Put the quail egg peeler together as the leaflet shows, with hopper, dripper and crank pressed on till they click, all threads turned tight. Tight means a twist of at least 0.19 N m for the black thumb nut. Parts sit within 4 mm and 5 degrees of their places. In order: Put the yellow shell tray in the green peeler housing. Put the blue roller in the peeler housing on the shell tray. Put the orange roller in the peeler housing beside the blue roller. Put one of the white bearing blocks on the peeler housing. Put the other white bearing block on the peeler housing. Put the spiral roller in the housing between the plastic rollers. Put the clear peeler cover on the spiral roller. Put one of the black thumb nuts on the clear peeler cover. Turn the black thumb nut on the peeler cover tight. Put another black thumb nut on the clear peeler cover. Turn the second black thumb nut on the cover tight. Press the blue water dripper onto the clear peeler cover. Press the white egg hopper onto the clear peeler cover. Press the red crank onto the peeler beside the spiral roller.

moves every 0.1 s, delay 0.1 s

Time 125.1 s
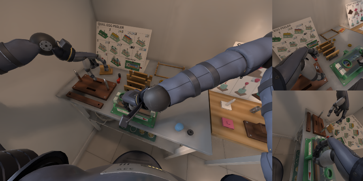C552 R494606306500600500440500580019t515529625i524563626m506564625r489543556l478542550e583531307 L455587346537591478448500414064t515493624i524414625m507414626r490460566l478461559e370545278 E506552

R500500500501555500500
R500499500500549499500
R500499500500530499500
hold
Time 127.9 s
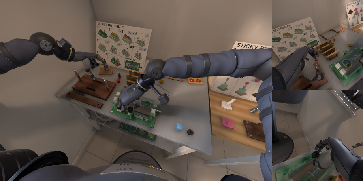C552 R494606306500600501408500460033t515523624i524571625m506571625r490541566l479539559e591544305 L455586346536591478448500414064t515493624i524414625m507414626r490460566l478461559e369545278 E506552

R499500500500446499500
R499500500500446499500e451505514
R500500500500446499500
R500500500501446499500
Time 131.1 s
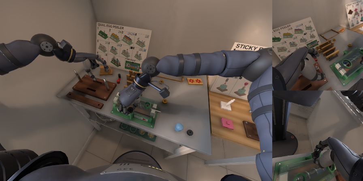C552 R494607306500600500411500455019t515530624i524563625m506563625r490541557l479540552e589542306 L455587346537591478448500414064t515493624i524414625m507414626r490460566l478461559e369545278 E506552

R500499500501527500500
R500499500500523501500e491463492
R500499501500522501500
R500499500500521500500e485468493
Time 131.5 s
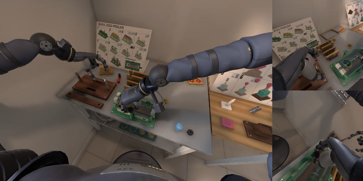C552 R494606306500600501400500498019t515529624i524563625m506563625r490542556l478541551e590524302 L455587346537591478448500414064t515493624i524414625m507414626r490460566l478461559e370545278 E506552

R500499499500523499500e499497499
R500499499500526500500e512525505
R501499500500528501500e513537508
R500499501500530500500
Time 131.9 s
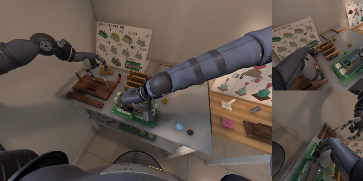C552 R494606306501600501405500532019t515529624i524563625m506563625r490542556l478541551e589521301 L455587346537590478448500414064t515493624i524414625m507414626r490460566l478461559e370545278 E506552

R500499500500538500500
R500499500500548500500
R500499501500554500500e455510518
R500499501500555500500
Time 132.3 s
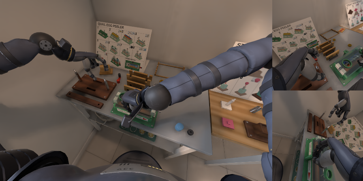C552 R494606306500600500437500577019t515530624i524563625m506563625r490542556l478541551e584532306 L455587346537591478448500414064t515493624i524414625m507414626r490460566l478461559e370545278 E506552

R500499501501554500500e442506512
R500499500501552499500
R501499500500535499500t504519494i499493498r500501499l500501499
R501499500500514499500
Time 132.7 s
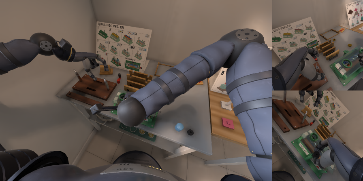C552 R494606306500600501510499599019t511529624i524562625m506564625r490542556l478541551e562536312 L455587346537591478448500414064t515493624i524414625m507414626r490460566l478461559e370545278 E506552

Rt508519494m500489495
hold
Rt506516496i498494499m500492497
Rt502506499i499498499m500497499
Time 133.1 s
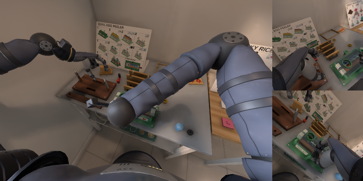C552 R494606306501600501522499597018t512529624i524563625m506563625r490543556l478542550e558537312 L455587346536591478448500414064t515493624i524414625m507414626r490460566l478461559e369545278 E506552

Rt499500500i500501500m500501500
Rt499499500i500502500m500502500
R500500500500498500500t500498500i500503500m500504500
R500500500500482500500t500497500i500504500m500504500
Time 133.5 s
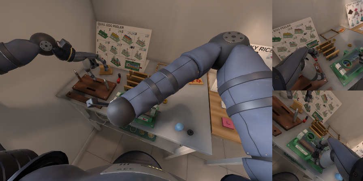C552 R494606306501600501522499598023t510527624i524564625m506565625r490543556l478542550e558537312 L455587346537591478448500414064t515493624i524414625m507414626r490460566l478461559e370545278 E506552

R500500500499463500500t503495500i500505500m500506500r500499502l500499501e535489495
R502500500499454500500t503497500m500504500r500498506l501498505
R502500499500452500500t503499500i500503500r500499505l501497505
R501500499500451500500t502500500r500499503l501498506e550494486
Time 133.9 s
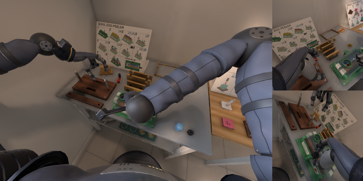C552 R494606306501600500470500595032t513523624i524569625m506570625r490541559l478540553e571534310 L455587346537590478448500414064t515493624i524414625m507414626r490460566l478461559e370545278 E506552

R500500499500453500500t502504500i500498500m500497500r500499506l500499505
R500499500500469501500t501505500i500496500m500495500
R500499500500488501500m500495500
Rt500503500i500496500m500495500l501500501
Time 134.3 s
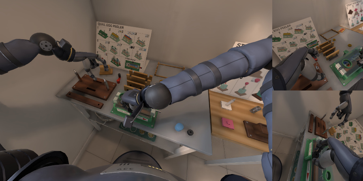C552 R494606306501600501425500566026t515526624i524567625m506567625r490540566l478539559e587532305 L455587346537591478448500414064t515493624i524414625m507414626r490460566l478461559e370545278 E506552

Rt500499500i500496500m500495500
Rt500498500m500495500
R500500500499501500500i500496500m500499500
R501500499500513500500i499496500m500501499
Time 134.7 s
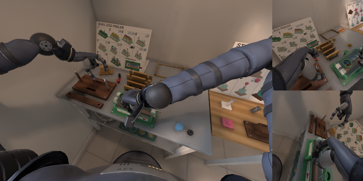C552 R494606306501600501425500566023t515525624i524564625m506563626r490540566l479539560e588532305 L455587346537591478448500414064t515493624i524414625m507414626r490460566l478461559e370545278 E506552

R501500499500527500500t501505500i499499500m500496499e478504509
R500500499500535501500t502518495i498493497m500490496r500500498l500501498
R500500500500537500500t503531489i497485495m499482493r500500497l501500497e463502511
R501500500500536500500t505537483i497481493m499479490l501500497
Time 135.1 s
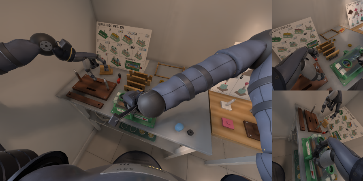C552 R494606306500600500456500590020t514528624i524563625m507563626r490540565l479539559e580534308 L455587346537591478448500414064t515493624i524414625m507414626r490460566l478461559e370545278 E506552

R501500500500536500500i497482493m498478489r500500497l501500497
R501500500500537500500t508534486i497484494m498479490r500500497
R501500500500535499500t510529489i497487495m498481491l500500498e463506504
R501500500500523499500t512532486i497484493m503483491r500500497l500500498
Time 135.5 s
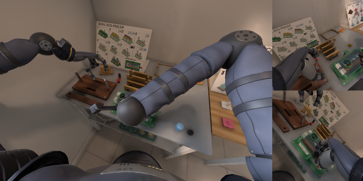C552 R494606306500600500508500600016t509530623i524561625m504561625r490540562l479539555e565536312 L455587346537591478448500414064t515493624i524414625m507414626r490460566l478461559e370545278 E506552

Rt514536483i496481492m500480490l500500498
Rm501482491r500501497l500501498
R499499500500500500500t515536483l500501498
R499500500i496480491r500501498
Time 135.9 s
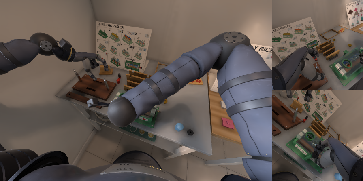C552 R494606306501600501522499597015t510531623i525562625m508560625r490540558l479540553e558537312 L455587346536591478448500414064t515493624i524414625m507414626r490460566l478461559e369545278 E506552

hold
Rt512536483m495481490r500501499l500501499
hold
Rt513537482r500501499l500501499
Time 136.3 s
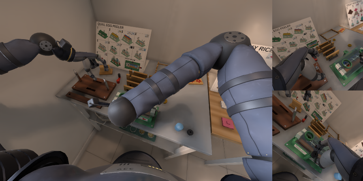C552 R495606306502600501523499597015t511530623i526561625m509560625r490541557l478541552e559537312 L455587346536591478448500414064t515493624i524414625m507414626r490460566l478461559e369545278 E506552

hold
Rt512530487i495483493m497485492
Rt505512497i498494498m499494498
R495500500t500499500i500501500m501501500
Rt500498500i501501500m502503500
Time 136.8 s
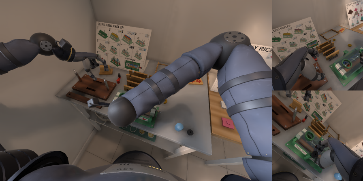C552 R495606306501600501523499597015t511530623i526562625m506558625r490542556l478541551e558537312 L455587346536591478448500414064t515493624i524414625m507414626r490460566l478461559e369545278 E506552

R496500500500497501500t501497500i501503500m501504500
R496500500500481501500t501496500i500504500m501504500
R497500500500462500500t503493501i499507500m500510500r500500503l500499504
R500499500500453500500t504493501i498505500m499509499r500499504l500499503e547490492
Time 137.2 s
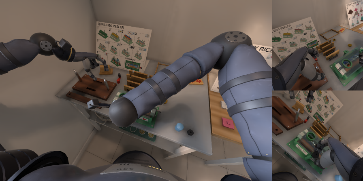C552 R494606306501600501512499599024t511526623i527565625m508565626r490542556l478541551e561537312 L455587346537590478448500414064t515493624i524414625m507414626r490460566l478461559e370545278 E506552

R502499499499451500500t503497500i498503500m498507499r500499507l501498506
R501499499499451500500t502501500i498501500m498501500l500500503e552495486
R501500500500453501500t501505500i499497500m499497500r500499506l501499505e546494484
R500499500501468501500i499496500 L500500500
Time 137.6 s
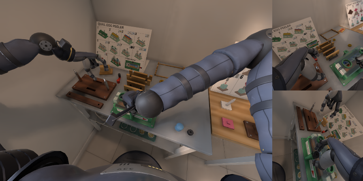C552 R494606306502600500445501584035t514521624i525570625m507573625r490541563l478540556e581533308 L455587346537591478448500414064t515493624i524414625m507414626r490460566l478461559e369545278 E506552

R500499500500487501500t500504500i500496500m500496500
Rt500504500i500496500m500496500
Ri500496500m500496500 L499500500
Rt500503500i500496500m500496500
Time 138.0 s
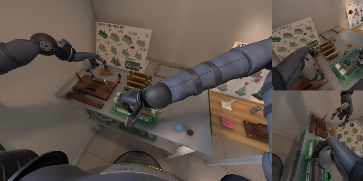C552 R494606306501600501424500565026t515526624i524566625m506568625r490540566l479539559e588532305 L456587346537591478448500414064t515493624i524414625m507414626r490460566l478461559e370545278 E506552

R500500500500501500500t500498500i500495500m500496500
R500500500500513500500t500498500i499500500m500496500
R500500500500528500500t500501500i499499500m500501500
R500500500501535500500t501516497i498493498m500495498r500500498l500500499e469504512
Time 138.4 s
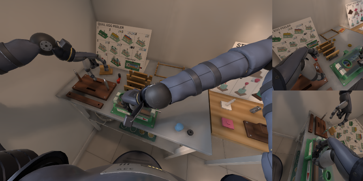C552 R494606306501600500429500571023t515526624i524563626m506564625r490540567l479539560e586533306 L455587346537591478448500414064t515493624i524414625m507414626r490460566l478461559e370545278 E506552

R500500500501536500500t503530490i498485495m499488495r500500497l500500497
R500499500500536500500t505539482i497479491m499482491
R500500500500536500500t508538482r500500497l501500497e461504508
R500500501500536500500t511538482i496479491m499481491r500500497l501501498
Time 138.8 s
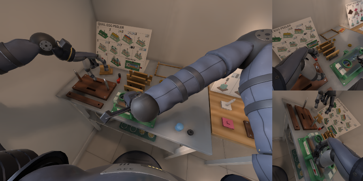C552 R494606306500600500474500597017t510530624i524562625m506563625r491540564l479539557e573535311 L455587346537591478448500414064t515493624i524414625m507414626r490460566l478461559e370545278 E506552

R500499500500535499500i496480492l501501498
R501499500500524499500t517537482r500500497l500500498
hold
Rt519537482r499500497l500500498
